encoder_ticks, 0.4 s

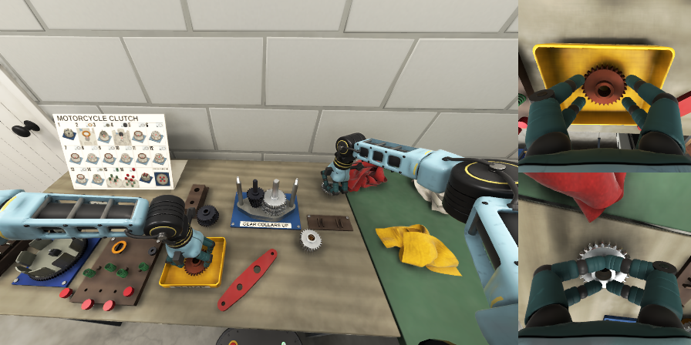R joints 90 39 -112 62 -80 70 14, 582 -315 14, 0 0 -100, -99 -12 0, 0, tips 19 -5 106, 19 5 108, -19 9 108, -19 -11 108. L joints 102 56 -122 135 -102 69 -11, 326 174 35, 0 0 -100, -2 -100 0, 55, tips 19 36 131, 19 -35 131, -19 -37 131, -19 35 131. Torso joints 718. Base. Head -2 45. Camera 137 -3 561, 71 -3 -70, -4 -100 0
3068,2495,771,2751,1142,2843,2205,0,19,-5,106,19,5,108,-19,9,108,-19,-11,108,3211,2680,654,3588,891,2836,1920,55,19,36,131,19,-35,131,-19,-37,131,-19,35,131,718,0,0,2048,2023,2555

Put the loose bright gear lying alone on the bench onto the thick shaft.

3145,2529,786,2826,1142,2914,2233,1,19,2,100,19,-9,94,-19,-6,94,-19,5,94,3261,2676,713,3549,998,2886,2044,71,19,44,131,19,-43,131,-19,-44,131,-19,43,131,719,0,0,2048,2024,2555
